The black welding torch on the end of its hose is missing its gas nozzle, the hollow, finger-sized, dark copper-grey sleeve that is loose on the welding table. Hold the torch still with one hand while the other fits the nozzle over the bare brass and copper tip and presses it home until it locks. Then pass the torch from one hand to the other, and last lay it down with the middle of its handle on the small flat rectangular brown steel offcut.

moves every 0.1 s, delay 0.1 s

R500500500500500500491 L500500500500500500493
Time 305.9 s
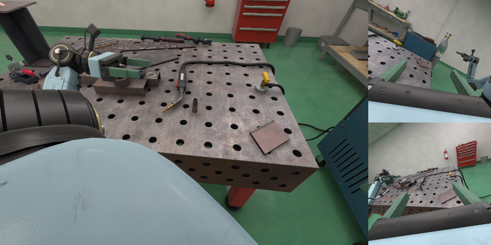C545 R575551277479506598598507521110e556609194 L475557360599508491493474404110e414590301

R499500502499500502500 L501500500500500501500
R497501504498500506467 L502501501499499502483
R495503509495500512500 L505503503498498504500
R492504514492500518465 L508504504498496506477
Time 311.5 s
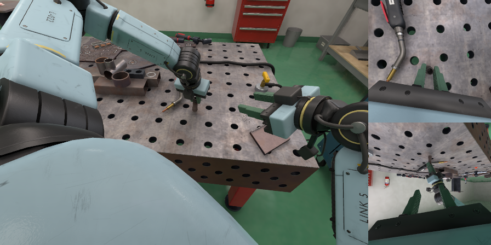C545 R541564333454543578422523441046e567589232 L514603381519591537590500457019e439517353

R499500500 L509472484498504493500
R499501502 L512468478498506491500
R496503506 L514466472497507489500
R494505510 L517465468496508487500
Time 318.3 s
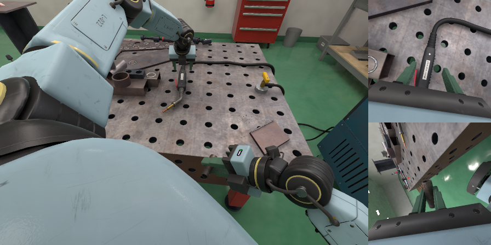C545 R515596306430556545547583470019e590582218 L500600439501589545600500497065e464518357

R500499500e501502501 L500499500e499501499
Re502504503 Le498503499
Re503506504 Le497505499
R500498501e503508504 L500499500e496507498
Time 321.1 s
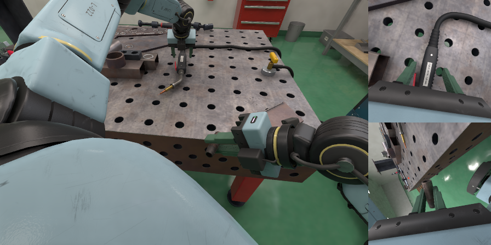C545 R515573306431556545547583469019e594571226 L500586441501589545600500497065e462512356

L499518505500500500500
L499513503
L500508502e507503501
hold
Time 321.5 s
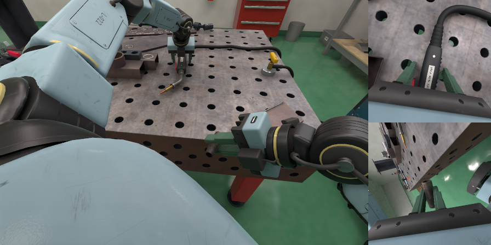C545 R515573306431556545547583470019e594571226 L499593443501589545600500497065e466517357

hold
hold
L500500500500500500460
L500500500500500500460
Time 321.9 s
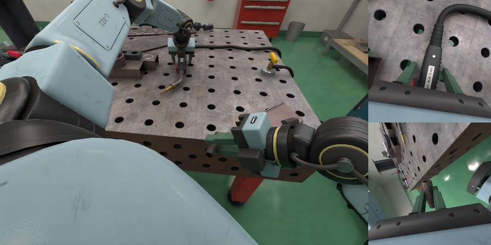C545 R515573306431556545547583470019e594571226 L499594443501589545600500497064e466517357

L500500500500500500460
L500500500500500500460
L500500500500500500490
L500500500500500500490
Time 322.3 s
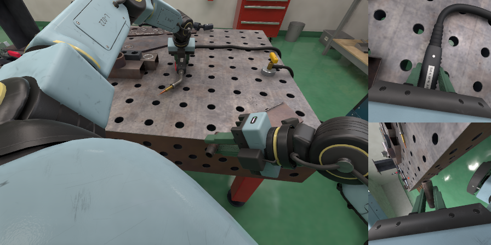C545 R515573306431556545547583470019e594571226 L499594443501589545600500497040e466517357

L500500500500499500490
hold
hold
hold
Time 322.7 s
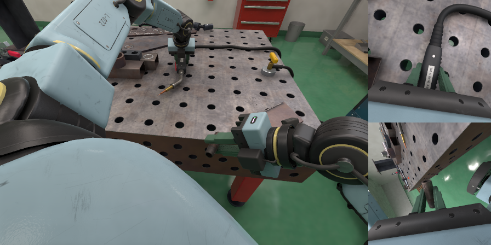C545 R515573306431556545547583470019e594571226 L499594443501589545600500497040e466517357

L499493500
L500485499
L502475497
L504469494
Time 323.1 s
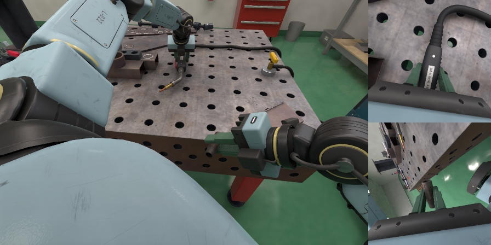C545 R515573306431556545547583469019e594571225 L499590443501589545600500497040e466515356

L505472493
L505480493
L503489496
hold
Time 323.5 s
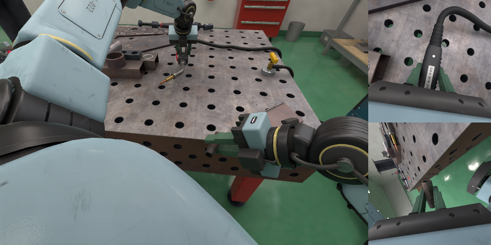C545 R515573306431556545547583469019e594571225 L501581440501589545600500497040e464509355

hold
hold
hold
hold
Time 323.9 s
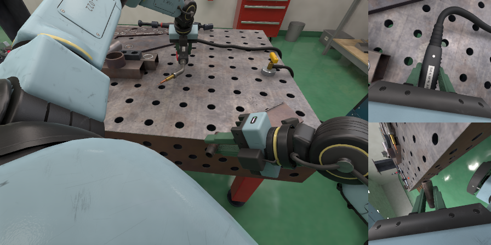C545 R515573306431556545547583469019e594571225 L501581440501589545600500497040e464508355

hold
hold
L502497495
L506497490500498500500
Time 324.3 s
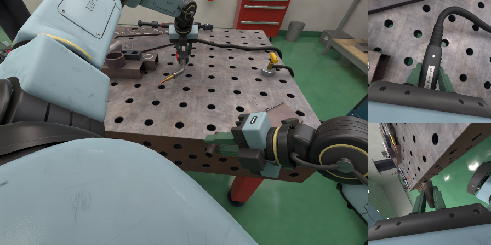C545 R515573306431556545547583469019e594571225 L502581439501589545600500497040e463508355

L512495482500496500500
L519495474500495501500
L525494465500495501500
R501500500 L529494458500494501500e513477490
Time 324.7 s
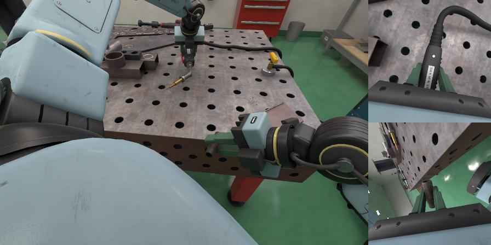C545 R515573306431556545547583469019e594571225 L508580431498589545600501502040e465503353

R502500502 L531494454499493501500e510484492
R503500504 L531494454499493501500e507492496
R504500507 L531494455499494501500e506498499
R505499509501499500500 L530494456500494501500e508501500
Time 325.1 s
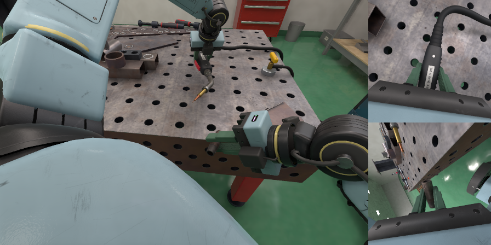C545 R516573308431556545547583469019e594571226 L521578412492590544599503512040e470496350

R505500509 L526495462500494501500e511502500
R505500508 L521496468499495501500e511503500
R504500505 L514496479e508502500
R503499503 L508497487500498500500
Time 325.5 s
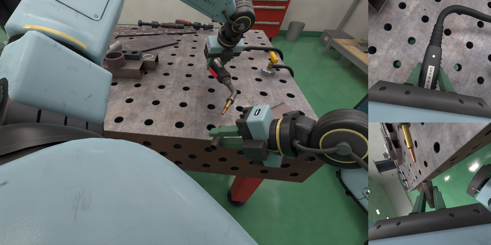C545 R518573311430556544548583471019e593570227 L531576397487590542598505519040e474496349

R501499502 L504497494
hold
hold
R500500499
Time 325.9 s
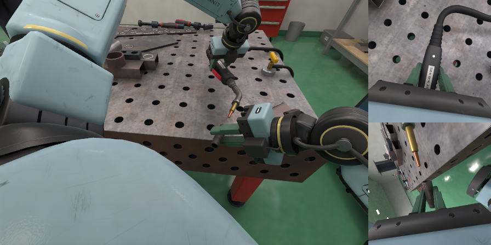C545 R519573312430556545548583471019e593570228 L533576395487590542598505520040e476496349

hold
hold
R501499501
R502498503 L500498499
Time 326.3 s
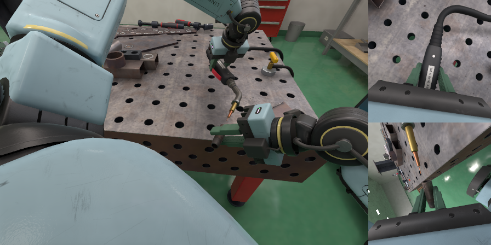C545 R519573312430556545548583470019e593570228 L532576395487590542598505520040e476496349

R503496505500499501500
R504496507
R505497508500499500500
R505498509
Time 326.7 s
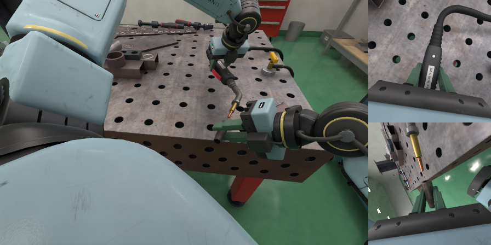C545 R520572315429555544547583471019e593569229 L533576395487590542598505520040e476496349

R506499511
R507500513
R507500513
R507500512
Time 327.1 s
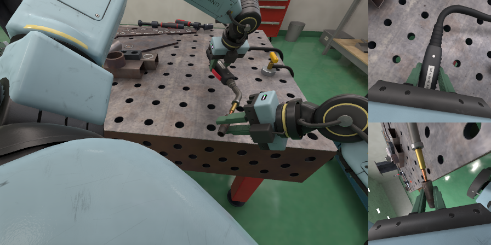C545 R523572321429556543548583471019e591567232 L533576395487590542598505520040e476496349

R506500510
R504500508
R502500505
R502500503
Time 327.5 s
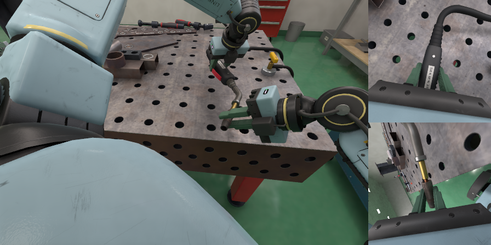C545 R525572324429556543548583471019e590566234 L533576395487590542598505520040e476496349

R502500502
hold
R501499500
R501499500
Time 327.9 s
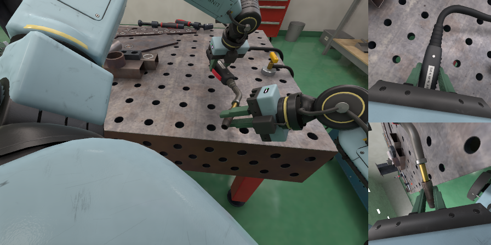C545 R526572325429556543548583471019e590566234 L533576395487590542598505520040e476496349

R501499500
R500498500
R499498501
R499499501500500500500
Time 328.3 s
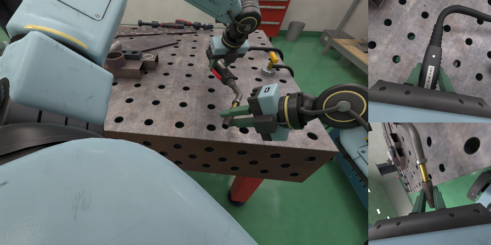C545 R526572325429556543548583471019e590565234 L533576395487590542598505520040e476496349

R499501501
R499502500
R500503499
hold
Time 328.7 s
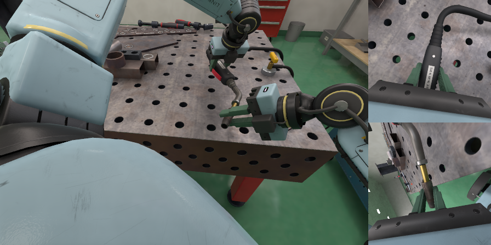C545 R526572325429556543548583471019e590565235 L533576395487590542598505520040e476496349

R501501499
R501499499
R501498499
R501497500
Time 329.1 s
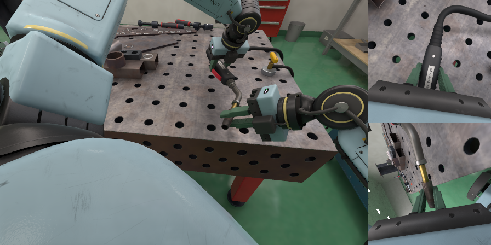C545 R526572325429556543548583471019e590566234 L533576395487590543598505520040e476496349

R500498501
R500500502
R501501503
R502500504
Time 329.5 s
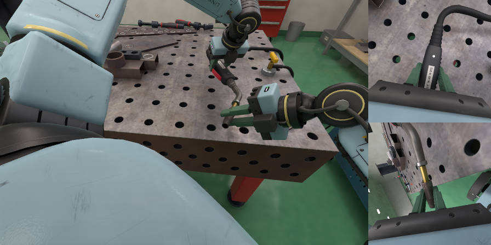C545 R526572326429556543548583471019e590565235 L533576395487590542598505520040e476496349

hold
hold
hold
R501500502
